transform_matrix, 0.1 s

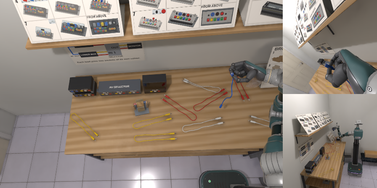R 207 -536 497, 93 25 -26, 26 -97 -1, 1, tips 18 34 106, 19 56 108, 6 45 62, -10 43 55, -22 42 51. Base. Camera 534 -114 1276, 8 -42 -91, -100 2 -10
matrix: 0.253 0.260 0.932 0.207 0.056 -0.966 0.254 -0.536 0.966 -0.012 -0.259 0.497; gripper: 0.001; thumb: 0.018 0.034 0.106; index: 0.019 0.056 0.108; middle: 0.006 0.045 0.062; ring: -0.010 0.043 0.055; little: -0.022 0.042 0.051
base: 0.000 0.000 0.000

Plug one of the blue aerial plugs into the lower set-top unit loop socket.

matrix: 0.254 0.260 0.932 0.207 0.056 -0.966 0.254 -0.536 0.966 -0.012 -0.260 0.497; gripper: 0.000; thumb: 0.019 0.039 0.103; index: 0.020 0.050 0.105; middle: 0.006 0.044 0.063
